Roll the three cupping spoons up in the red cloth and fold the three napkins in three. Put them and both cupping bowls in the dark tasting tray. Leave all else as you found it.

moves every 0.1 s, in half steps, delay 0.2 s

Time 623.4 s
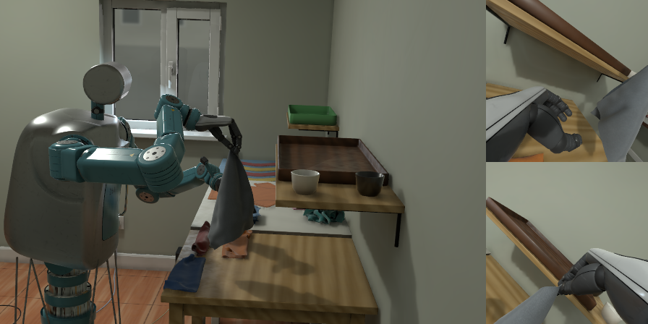C512 R496581671553585503585447506000t514543625i520552626m504547626e452581600 L496633715495537407400505507037t515479624i521427626m504427626e417645797

hold
hold
hold
hold
hold
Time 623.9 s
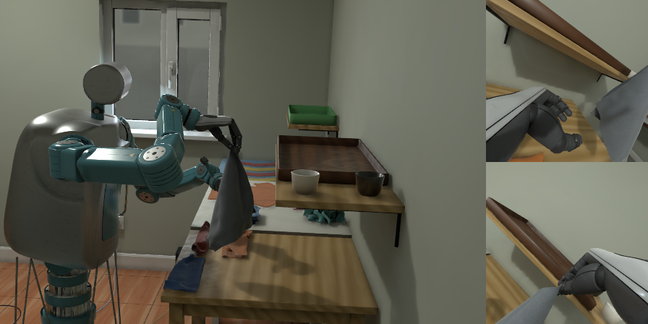C512 R496581671553585503585447506000t514543625i520552626m504547626e452581600 L496633715495537407400505507037t515479624i521427626m504427626e417645797

hold
hold
hold
hold
hold
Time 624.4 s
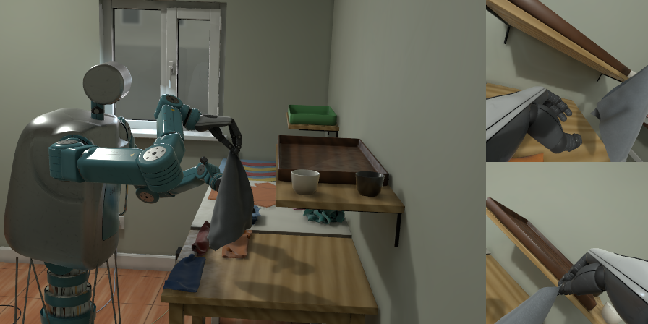C512 R496581671553585503585447506000t514543625i520552626m504547626e452581600 L496633715495537407400505507037t515479624i521427626m504427626e417645797

hold
hold
hold
hold
hold
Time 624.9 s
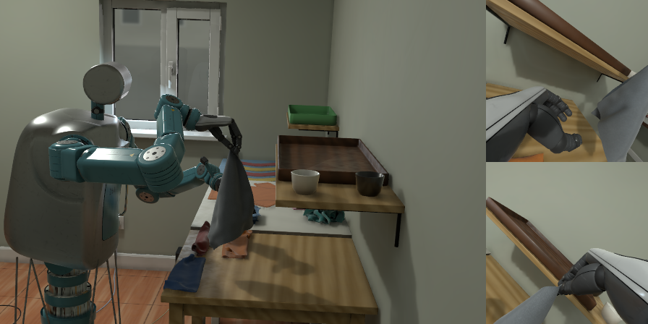C512 R496581671553585503585447506000t514543625i520552626m504547626e452581600 L496633715495537407400505507037t515479624i521427626m504427626e417645797

hold
R500500500500496500500
R502500500500490500500
R502500498500486500500
R502500498500484500500
R500500500500482500500e484508474
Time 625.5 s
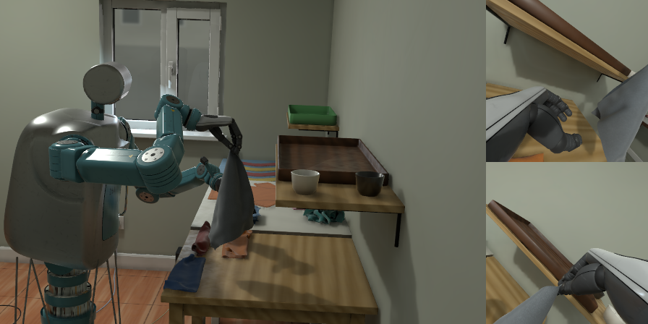C512 R497581671553585506584447510000t514543625i520552626m504547626e452581599 L496633715495537407400505507037t515479624i521427626m504427626e417645797

R502500500500478500500
R502500500500476500500
R502500498502476500500
R502500500502478500500
R502500500500476500500
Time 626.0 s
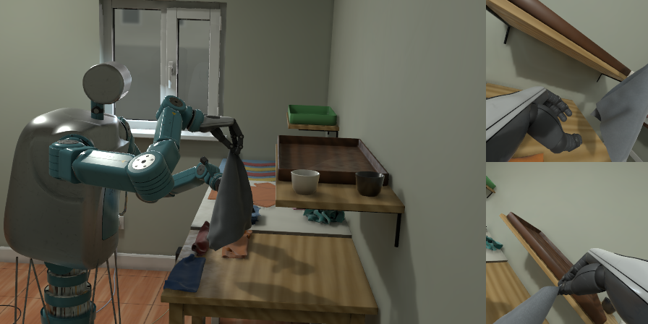C512 R497581672551585515581447525000t514543625i520551626m504547626e448584592 L496633715495537407400505507037t515479624i521427626m504427626e417645797

R504498499500476500500
R504500497500476500500
R502500500500476500500
R502500500500476500500
R504500499502476500500
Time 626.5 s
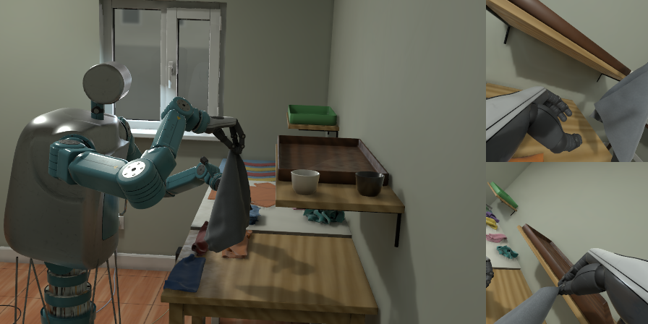C512 R497581672547585525575447540000t514543626i520551626m504547626e443587587 L496633715495537407400505507037t515479624i521427626m504427626e417645797

R504500499502476500500
R502500500500476500500
R502500500500478500500e491498491
R502500500500478500500
R504500499500476500500
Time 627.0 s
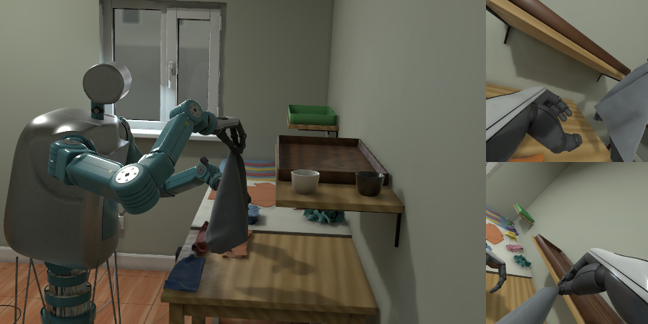C512 R498581672540585535563447557000t513543626i520551626m504547626e440590583 L496633715495537407400505507037t515479624i521427626m504427626e417645797

R504502499500476500500
R504500499500476500500
R502500502500476500500
R502500502500476500500
R504500501500476500500
